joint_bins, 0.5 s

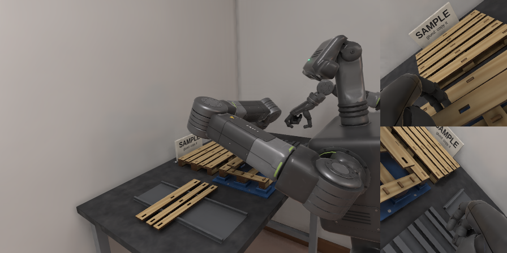R joints 98 111 -68 121 105 -70 -5, 346 -452 126, 0 0 -100, 96 29 0, 27, tips 16 18 107, 16 76 108, 6 44 74, -10 40 66, -22 39 59. L joints 122 3 -95 106 74 -87 106, 433 -105 103, -1 -5 -100, -100 -1 1, 32, tips 15 -22 125, 24 -68 125, 6 -69 125, -10 -43 56, -22 -42 51. Torso joints 170. Base. Camera -46 737 502, 65 -71 -27, -75 -66 -8

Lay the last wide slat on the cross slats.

128 128 128 128 128 128 128 72 128 128 128 128 128 128 128 128 128 128 128 128 128 128 128 106 113 133 127 109 113 140 45 128 128 128 128 128 128 128 128 128 128 128 128 128 128 128 128 128 128 128
